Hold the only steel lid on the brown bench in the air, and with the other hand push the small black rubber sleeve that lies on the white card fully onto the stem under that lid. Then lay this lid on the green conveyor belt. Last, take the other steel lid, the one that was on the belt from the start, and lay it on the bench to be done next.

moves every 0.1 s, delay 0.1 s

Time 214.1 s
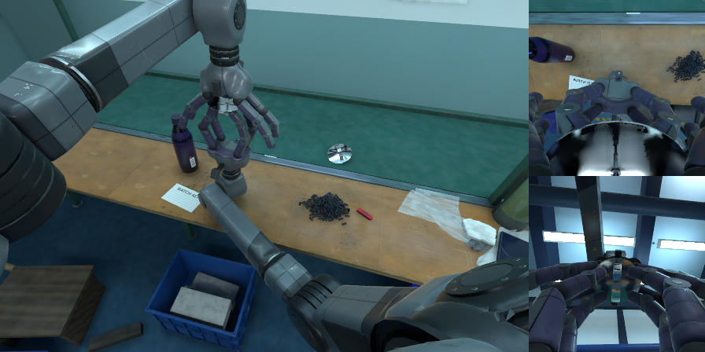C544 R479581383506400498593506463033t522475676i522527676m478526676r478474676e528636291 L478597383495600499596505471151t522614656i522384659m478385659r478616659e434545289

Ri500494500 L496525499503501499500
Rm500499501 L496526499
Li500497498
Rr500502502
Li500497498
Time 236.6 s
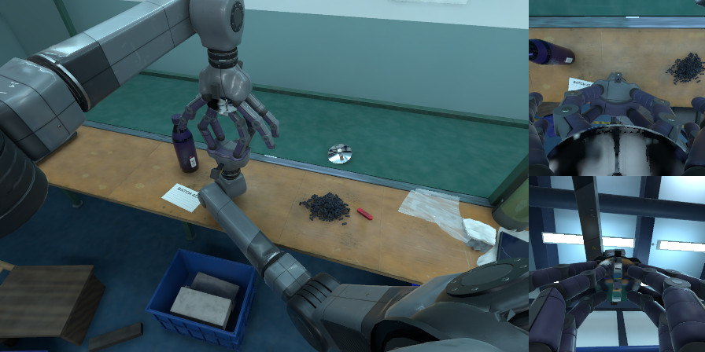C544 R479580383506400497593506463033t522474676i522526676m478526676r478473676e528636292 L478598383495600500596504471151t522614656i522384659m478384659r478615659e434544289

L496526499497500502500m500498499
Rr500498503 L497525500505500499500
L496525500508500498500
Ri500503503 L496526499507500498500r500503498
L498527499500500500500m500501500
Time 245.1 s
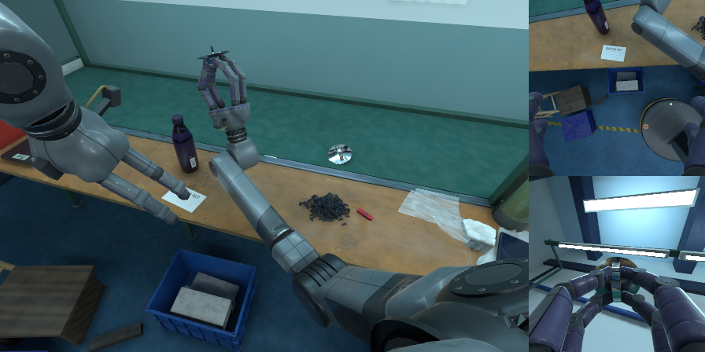C544 R468568425473412540590463478004t522488675i522511674m478512674r478489674e532632302 L433587323491592537593521470151t523615656i522384659m478383658r478617658e364543226

R501505544481499493500 L470512481508501502500
R504508542481499493500 L475510484507501501500
R506509540481500494500 L478509486506501501500
R509511539480501495500 L483507489505501501500
R510513537480501495500 L487506491504500501500
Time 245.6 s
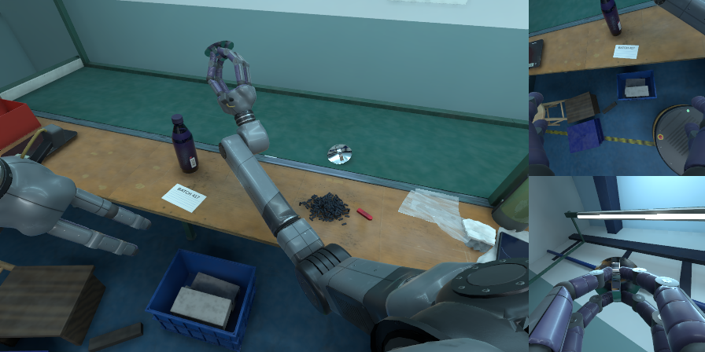C544 R469573449464434566585447494004t522488675i522511674m478512674r478489674e533630306 L420592315490586550592527472151t523615656i522384659m478383658r478617658e360550201

R512515534480501496500 L492504495
R514516532480502497500
R516517530480503498500
R518518528480503498500
R519519524480503499500
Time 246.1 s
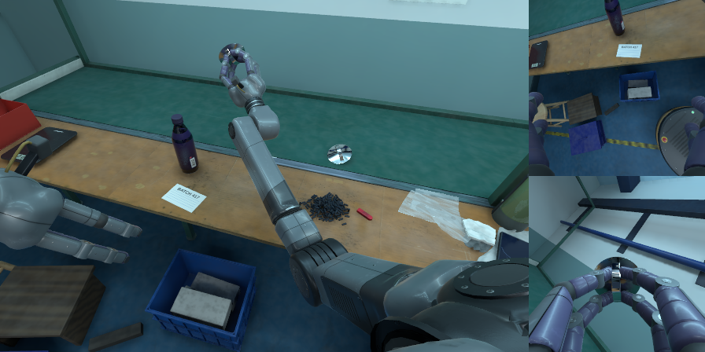C544 R476582465463460584582444509004t522488675i522511674m478512674r478489674e530628307 L418593314489585551592528472151t523615656i522384659m478383658r478617658e360551197

R521520521480503500500
R521520518481504500500
R522521516481505500500m499492498
R523522512481505501500
R524522509481505501500e479485504
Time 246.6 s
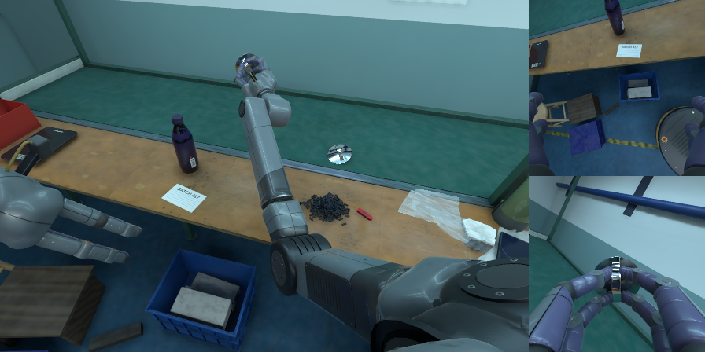C544 R489596477469496595583450524004t522487675i522511674m478511675r478488675e517621309 L418593314489585551592528472151t523615656i522384659m478383658r478617658e360551197

R524521507481506501500e482484506
R525521504481506502500e483484506
R525521501481506502500
R525520498482507502500
R524519496482507502500
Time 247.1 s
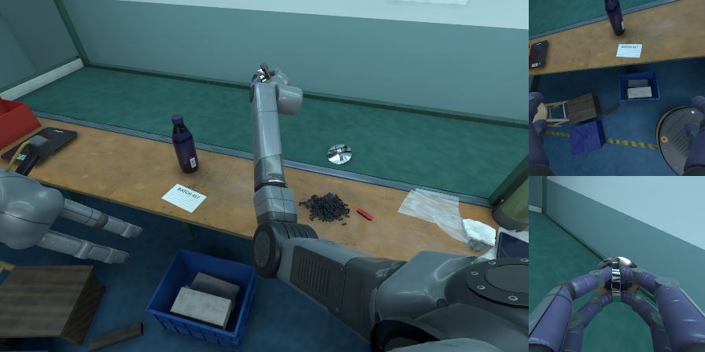C544 R501608479478525594587461531004t522487675i522511674m478511675r478488675e511615312 L418594314489585551592528472151t523615656i522384659m478383658r478617658e360551197

R524519493482507502500
R525517491482507503500
R524518488482507503500
R523516486483508503500
R522516484482508503500
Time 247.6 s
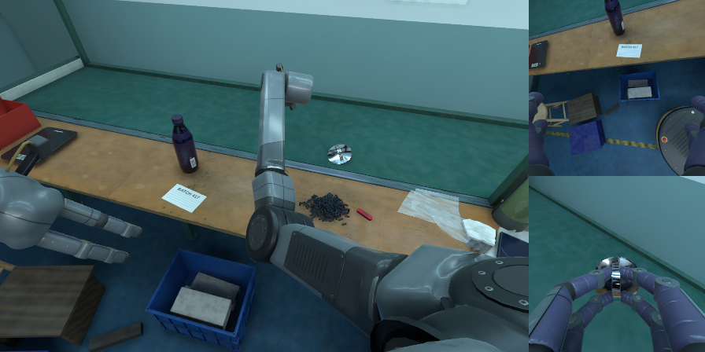C544 R516620472488557582593478529004t522487675i522511674m478511675r478488675e508609316 L418593314489585551592528472151t523615656i522384659m478383658r478617658e360551197

R522514482482508503500
R522513480483508503500
R520511477483508503500
R519510476483508503500
R518511476483507503500
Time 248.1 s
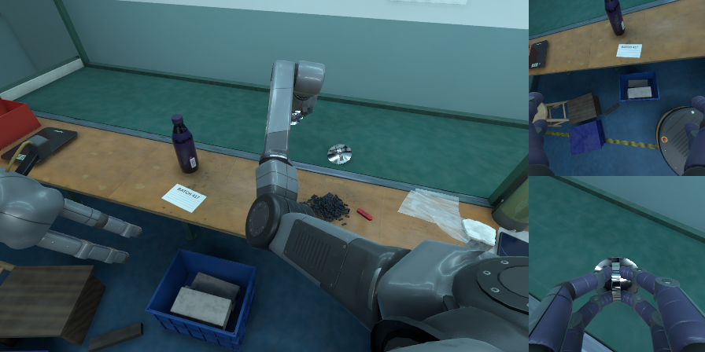C544 R528629460494579561598492520004t522487675i522511674m478511675r478488675e509605320 L418593314489585551592528472151t523615656i522384659m478383658r478617658e360551197

R517515476484507502500
R513522481488506502500
R507530489492503501500
R503532495496501500500
R501529499
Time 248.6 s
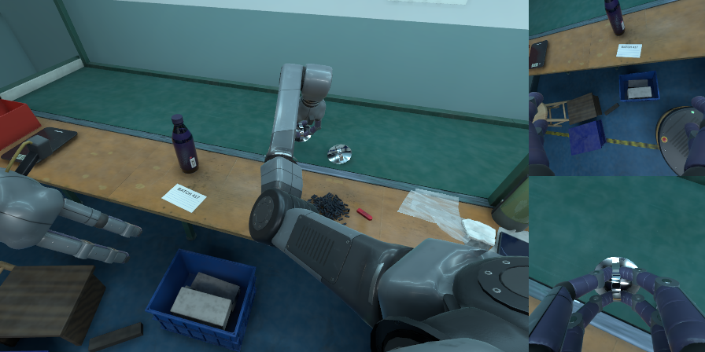C544 R534641451496589545599498513004t522487675i522511674m478511675r478488675e510605321 L418593314489585551592528472151t523615656i522384659m478383658r478617658e360551197

R500523500
R500517499
R500510499
hold
hold
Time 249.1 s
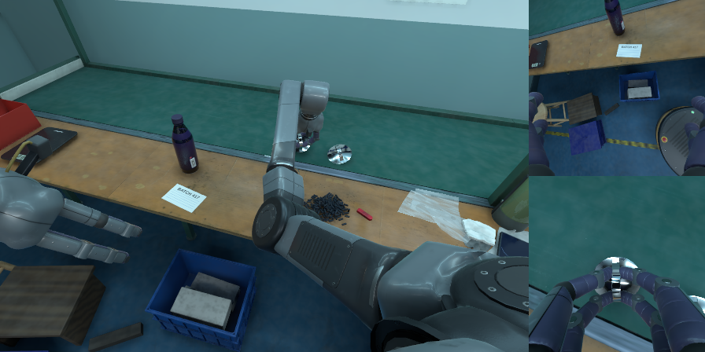C544 R534650451496589545599498513004t522487675i522511674m478511675r478488675e512608319 L418593314489585551592528472151t523615656i522384659m478383658r478617658e360551197

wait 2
R500500500
R500502500
R500503500
R501503500
R501504500
R500504500
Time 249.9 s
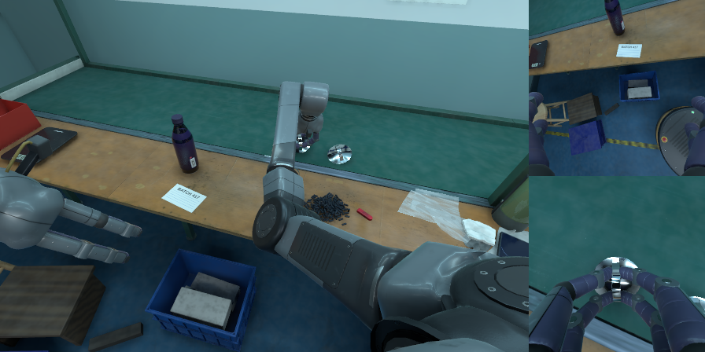C544 R534652451496589545599498513004t522487675i522511674m478511675r478488675e512609319 L418593314489585551592528472151t523615656i522384659m478383658r478617658e360551197

R500504499
R500504499
R500504500t501506497i499491497m499493497r499509497
R500503500
R500504500
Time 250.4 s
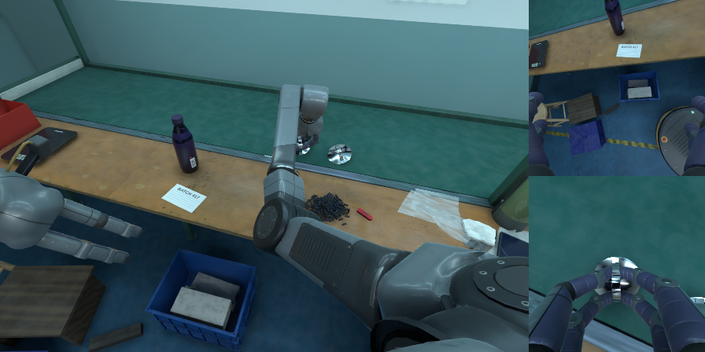C544 R534654451496589545599498513004t522488675i522511675m478511675r478488675e512609319 L418593314489585551592528472151t523615656i522384659m478383658r478617658e360551197

R500506500 L500500500
R500500500
hold
hold
hold
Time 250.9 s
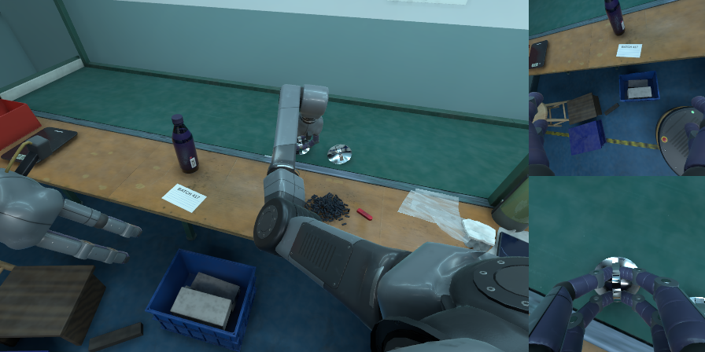C544 R534654451496589545599498513004t523487675i522511675m478512675r478489675e512609319 L418593314489585551592528472151t523615656i522384659m478383658r478617658e360551197

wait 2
Rt500505498i499493497m499494498r499506498
Rt500502499i500498499m500498499r500502499
Rt500499500i500501500m500501500r500499500
Rt500498500i500502500m500502500r500498500
Rt500497500i500503500m500503500r500496500
Rt500496500i500504500m500504500r500495500
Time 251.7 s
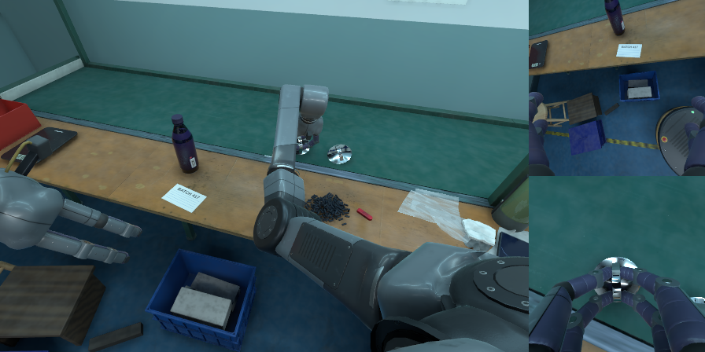C544 R534654451496589545599498513008t522486675i522512675m478513675r478488675e512609319 L418593314489585551592528472151t523615656i522384659m478383658r478617658e360551197

Rt500487501i500514501m500515501r500485501
Rt500484501i500518501m500520501r500481501
Rm500515501r500486501
Ri500508500m500507500
hold
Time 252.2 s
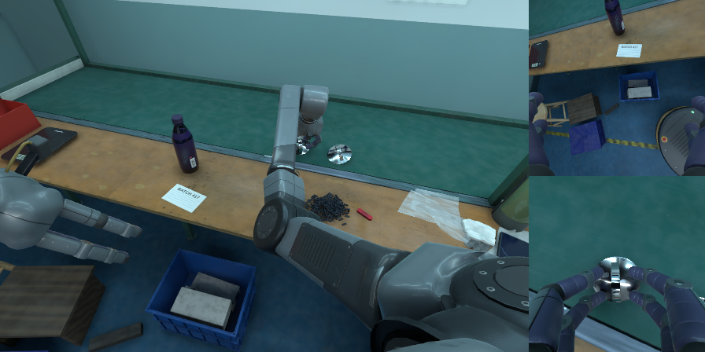C544 R534654451496589545599498513043t522468676i522531676m478532676r478468676e512609319 L418593314489585551592528472151t523615656i522384659m478383658r478617658e360551197

hold
hold
hold
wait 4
R500490495
R501479489
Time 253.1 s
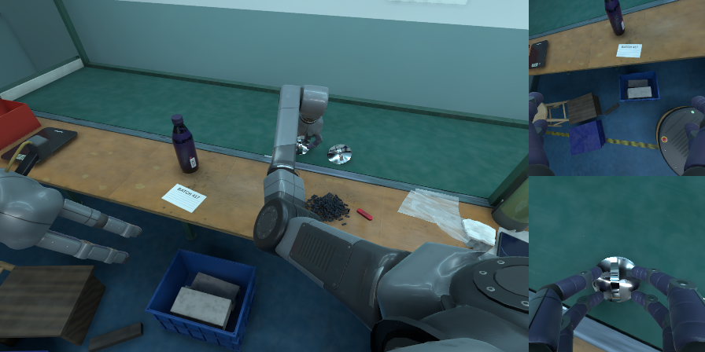C544 R534652450496589545599498513046t522467676i522533676m478533676r478468676e511609318 L417593314489585551592528472151t523615656i522384659m478383658r478617658e360551197

R502468483499500500500
R507463480498501498500
R518468480495503493500
R531478481492504489500
R537487484491505487500
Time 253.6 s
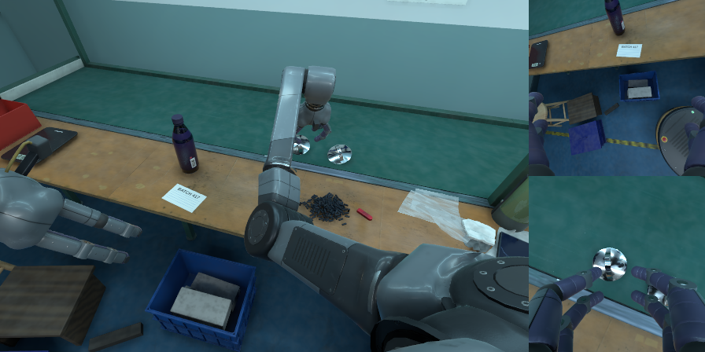C544 R540637441504591541599491510046t522467676i522533676m478533676r478468676e508609316 L418593314489585551592528472151t523615656i522384659m478383658r478617658e360551197

R537493486490505486500
R533495488491504487500
R529496490492504489500 L500500500
R525500492494503491500
R521503495496502493500
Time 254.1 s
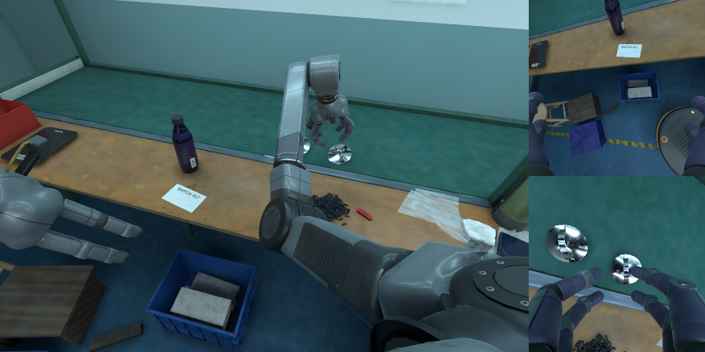C544 R560634434529592525595469506046t522467676i522533676m478533676r478468676e516610320 L418593314489585551592528472151t523615656i522384659m478383658r478617658e360551197

R514509498497502496500
R507511501
R504507502500500499500
hold
hold
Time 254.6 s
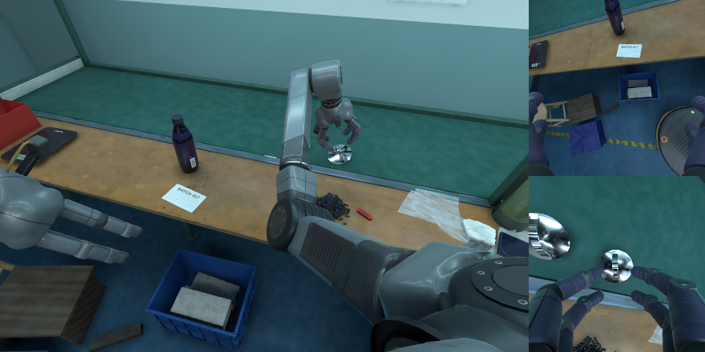C544 R564637433533592522594465505046t522467676i522533676m478533676r478468676e518611321 L418593314489585551592528472151t523615656i522384659m478383658r478617658e360551197

hold
R502508503t500505500i500496500m500496500r500504500
R504516506499500500500t500510500i500489500m500489500r500510500
R506522508t500503499i500495499m500495499r500505499
R507523508t500502500i500498500m500499500r500502500
R507521506500499500500t500501500i500499500m500500501r500501500
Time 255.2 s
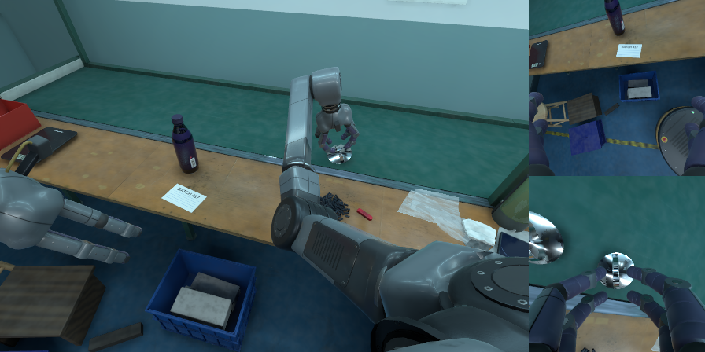C544 R567646436533592521594465505033t522473676i522526675m478527675r478474675e521611322 L418593314489585551592528472151t523615656i522384659m478383658r478617658e360551197

R506518504t500505499i500494499m500495499r500505499
R505514503t500503500i500498500m500498500r500502500
R504511503t500501500i500499500m500498500r500501500
Rt500504499i500495499m500494499r500505499
Rt499500500i500500501m500499500r500500501
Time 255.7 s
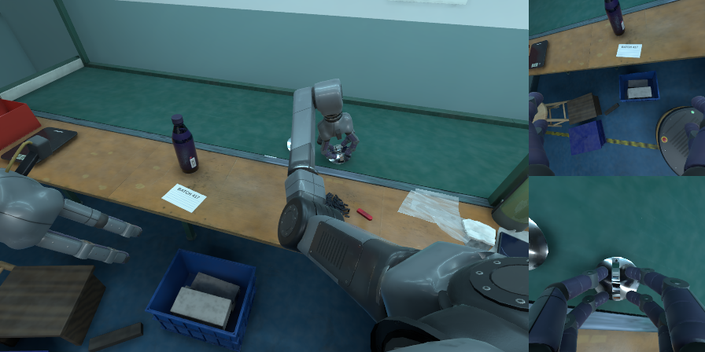C544 R569653438533592521594465506025t522478675i522522675m478523675r478478675e524612322 L418593314489585551592528472151t523615656i522384659m478383658r478617658e360551197

Rt500503499i500496499m500496499r500504499
R500500500t500498501i500502501m500502501r500498501
Rt500502501i500497501m500498501r500503501
Rt500509501i500491501m500491501r500509501
Rt500503499i500495499m500496499r500504499
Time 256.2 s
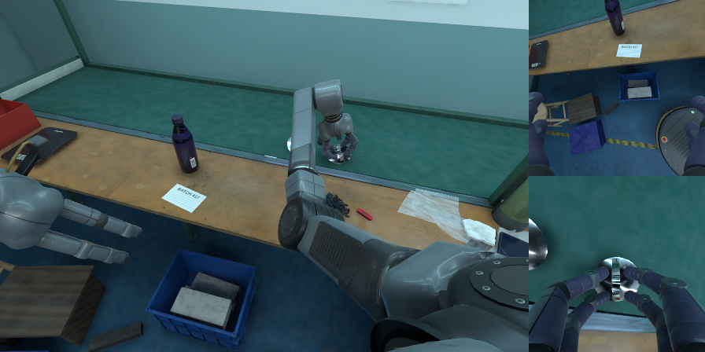C544 R569653438533592522594465506017t522482676i522518676m478519676r478482676e524612322 L418593314489585551592528472151t523615656i522384659m478383658r478617658e360551197

Rt500502500i500497500m500498500r500503500
Rt500501500i500498500m500499500r500502500
Rt500505499i500494498m500494498r500507498
Rt500508497i500489496m500489496r500511496
Rt500509497i500488495m500488496r500511496
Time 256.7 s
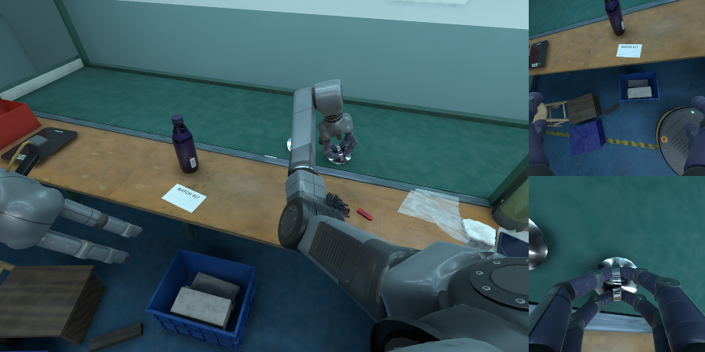C544 R569653438533592522594465506008t522486675i522513675m478513674r478488675e524612322 L418593314489585551592528472151t523615656i522384659m478383658r478617658e360551197

Rm500491497
Rm500494498r500506498
Rt500507497
Rr500505498
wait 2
Re509506498
Re519511497
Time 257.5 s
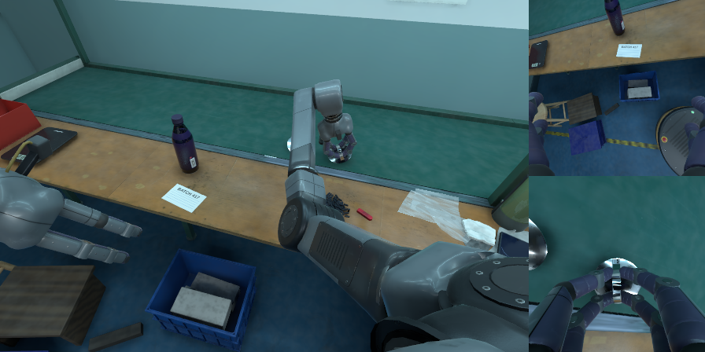C544 R569653439533592522594465506006t522487675i522513675m478510674r478490674e526613322 L418593314489585551592528472151t523615656i522384659m478383658r478617658e360551197

Re524512497
Re525511497
R501499500500500500500e526510498
Re527508498
R500500500e527506498
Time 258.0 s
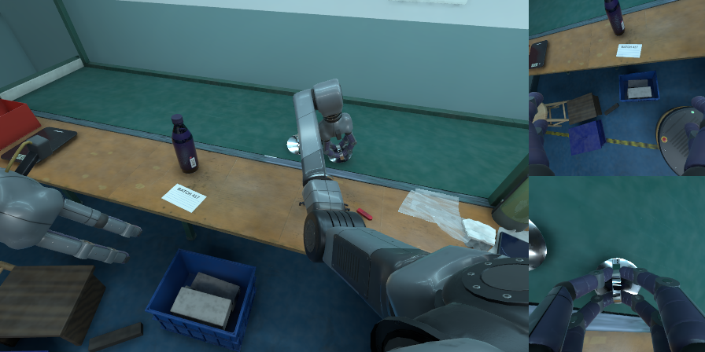C544 R569653438534592521593464506006t522487675i522513675m478510674r478490674e539619321 L418593314489585551592528472151t523615656i522384659m478383658r478617658e360551197

Re528504499
Re529503499
Re529501499
Re529499500
Re529497500
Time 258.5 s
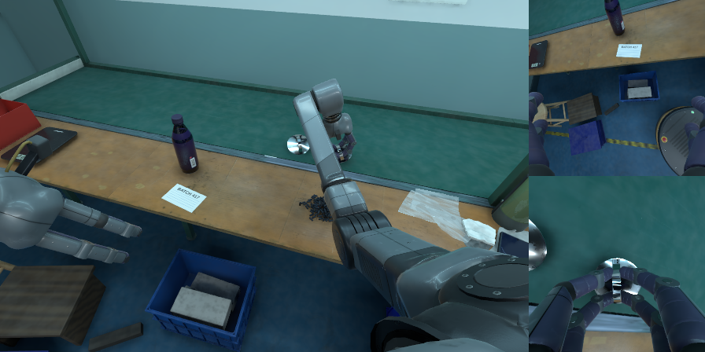C544 R569653438534592521593464506006t522487675i522513675m478510674r478490674e552620321 L418593314489585551592528472151t523615656i522384659m478383658r478617658e360551197

Re529495500
Re529493501
Re529492501
R500499500e528490502
Re527488502
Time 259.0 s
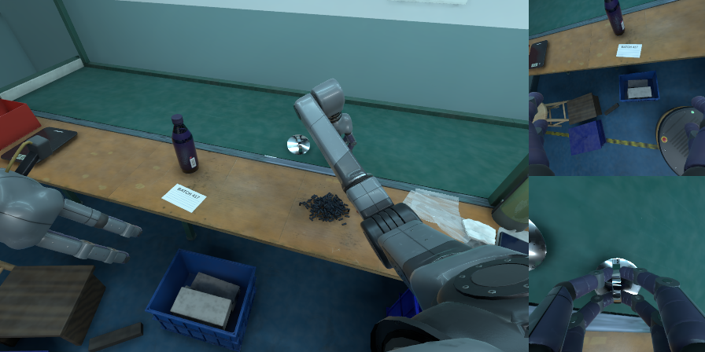C544 R569653438534592521593464506006t522487675i522513675m478510674r478490674e567617322 L418593314489585551592528472151t523615656i522384659m478383658r478617658e360551197

Re527485502
Re526484502
Re524483503
Rt501508496i500488495m500495498r500504498e523481503
Re521480503
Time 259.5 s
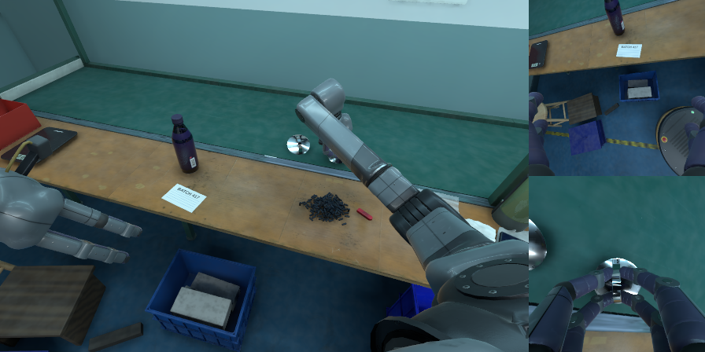C544 R569653438534592521593464506006t522487675i522513675m478510674r478490674e581609323 L418593314489585551592528472151t523615656i522384659m478383658r478617658e360551197

R500493500e516483503
R500484500e510488503
R498471499
R495461496500500501500
R486462489501499503500
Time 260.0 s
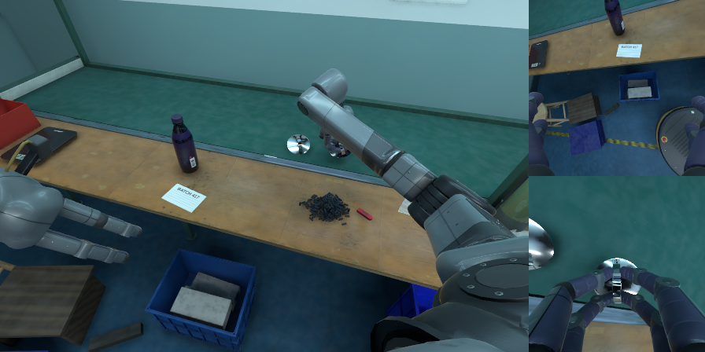C544 R568644438533592522593465506006t522487675i522513675m478510674r478490674e589601325 L418593314489585551592528472151t523615656i522384659m478383658r478617658e360551197

R473474479502499506500
R464487471502499507500e514503488
R460496468502498508500e514504487
R459500468502498509500e509510486
R459502468502498509500e505514487
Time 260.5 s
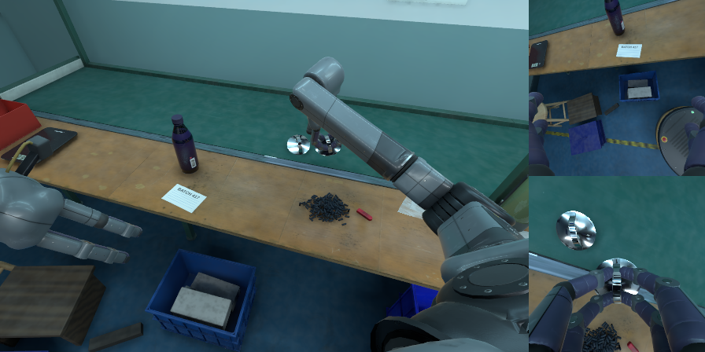C544 R549635423519594528597478508006t522487675i522513675m478510674r478490674e595603320 L418594314489585551592528472151t523615656i522384659m478383658r478617658e360551197

R459502468502498508500e502514488
R458501468502498508500e500515488
R458501468502498509500e498515488
R458502468502498509500e497515488
R459502468502498509500e496515489
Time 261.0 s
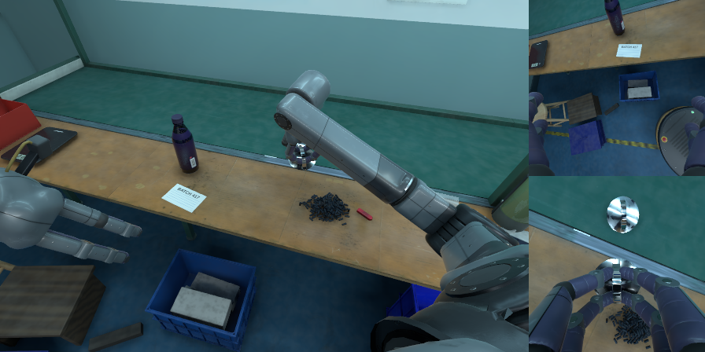C544 R528635407505594533599491511006t522487675i522513675m478510674r478490674e596609314 L418593314489585551592528472151t523615656i522384659m478383658r478617658e360551197

R459502468502498509500e494515489
R460503469502498508500e493515489
R462505471502498508500e494514489
R469512476502499506500
R479521483501499504500m500496499r500503499e493517484
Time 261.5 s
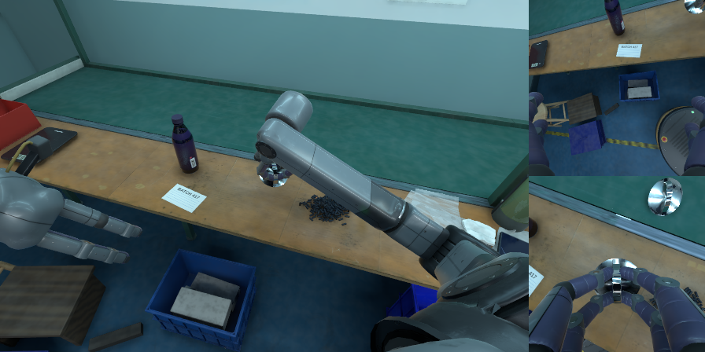C544 R505638389489592537599506514006t522487675i522513675m478510674r478490674e593618307 L418593314489585551592528472151t523615656i522384659m478383658r478617658e360551197

R488526490500499503500
R495526496
R499523499
R501518500
R501511500
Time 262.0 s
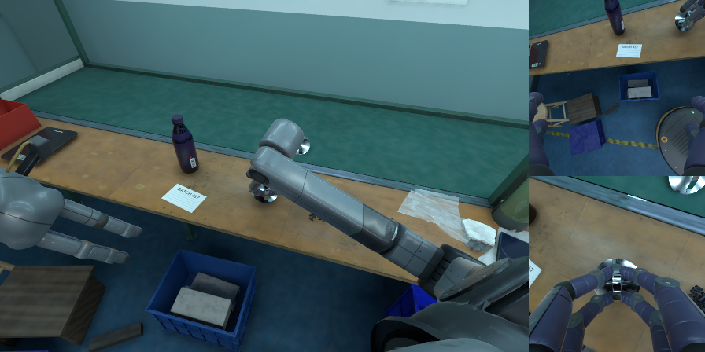C544 R501651387487592537599508515006t522487675i522513675m478510674r478490674e592623300 L418594314489585551592528472151t523615656i522384659m478383658r478617658e360551197

R500504500
hold
hold
R500501500
R500502500
R500503500
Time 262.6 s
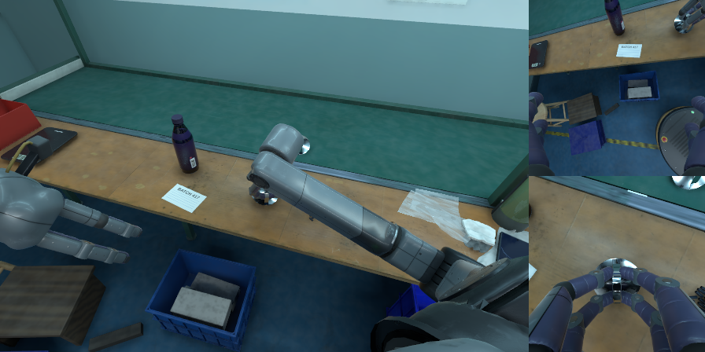C544 R501652387486592537599509515006t522487675i522513675m478510674r478490674e592624300 L418594314489585551592528472151t523615656i522384659m478383658r478617658e360551197

R500504500
R500504499
R500504499
R500503500
R500503500
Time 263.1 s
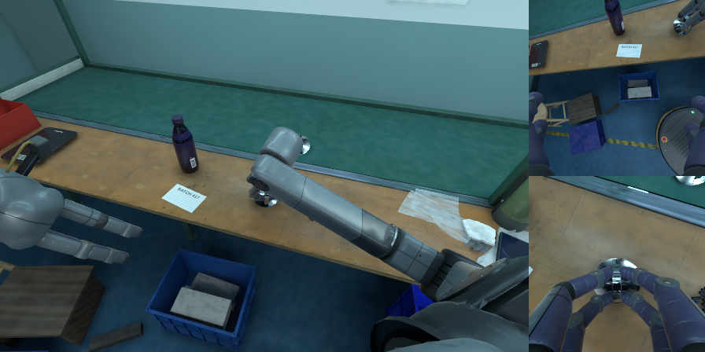C544 R501655387486592537599509515006t522487675i522512675m478510674r478490674e592624299 L418594314489585551592528472151t523615656i522384659m478383658r478617658e360551197

R500505500
R500500500
hold
hold
hold
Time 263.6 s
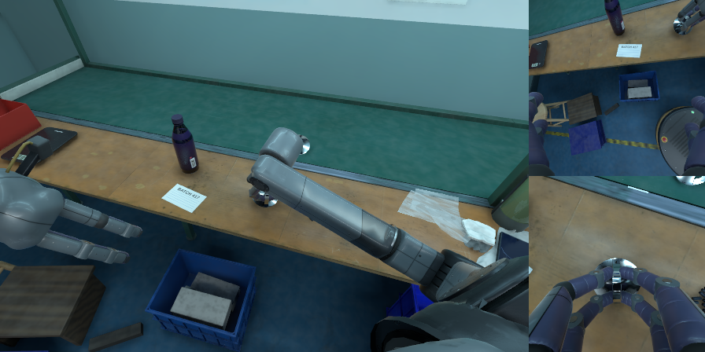C544 R501655387486592537599509515006t522487675i522512675m478510674r478490674e592624299 L418594314489585551592528472151t523615656i522384659m478383658r478617658e360551197

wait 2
Rt500507497i500490496m500497499
Rt500503499i500496499m500499500r500501500
Rt500499500i500501500m500501500r500499500
Rt500498500i500502500m500502500r500498500
Rt500497500i500503500m500503500r500497500
Rt500496500i500504500m500504500r500495500
Rt500489500i500512500m500514501r500486501
Rt500484500i500518500m500521501r500478501
Ri500514500m500516501r500484501
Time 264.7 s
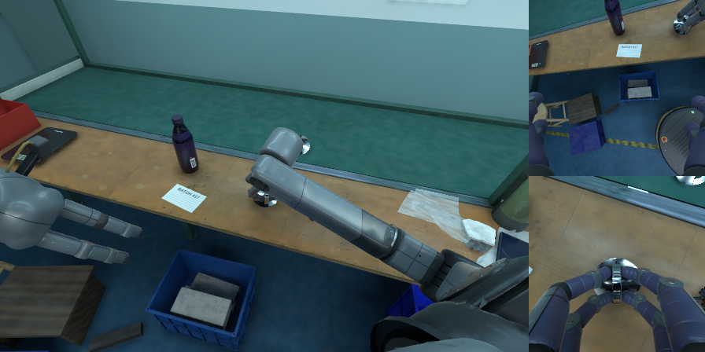C544 R501655387486592537599509515025t522477675i522522675m478520675r478480675e592624299 L418594314489585551592528472151t523615656i522384659m478383658r478617658e360551197

Rt500493501i500508501
Rr500498501
hold
hold
hold
